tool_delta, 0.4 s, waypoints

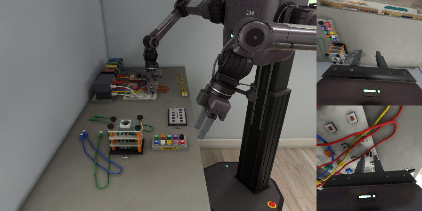R -54 609 1333, 1 96 -27, 96 -8 -27, 26. L 106 391 584, -38 93 0, 0 -1 -100, 40. Base. Camera 640, -1 47 88, 100 3 0

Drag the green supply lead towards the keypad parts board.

R508500502500500500500 L500500500500500500500 B500500500
